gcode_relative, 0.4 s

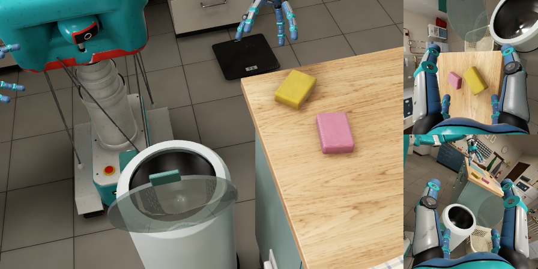R 397 -119 983, 17 98 -12, 95 -20 -25, 126, tips 0 -73 123, 72 0 123, 0 72 123, -72 0 123. L 483 480 1021, 68 -32 -66, -64 -69 -33, 126, tips 0 73 123, 73 0 123, 0 -73 123, -73 0 123. Camera 1293 241 1702, -64 5 -77, 18 98 -9

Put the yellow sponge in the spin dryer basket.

T2 G91 G1 X46.1 Y45.0 Z2.0 A9.5 B-1.9 C-12.8 S126.1
